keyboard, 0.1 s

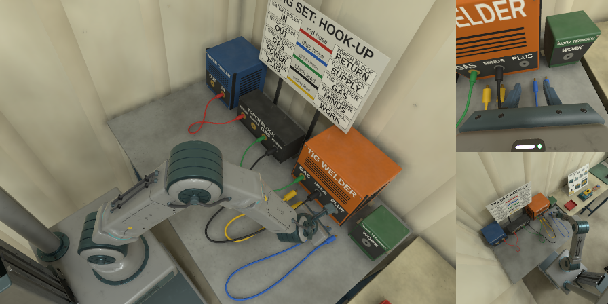R 338 891 379, 62 69 37, 51 1 -86, 46. Base. Camera 1852, 4 81 58, 100 -5 0

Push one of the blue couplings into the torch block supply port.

> d5 f12 s11
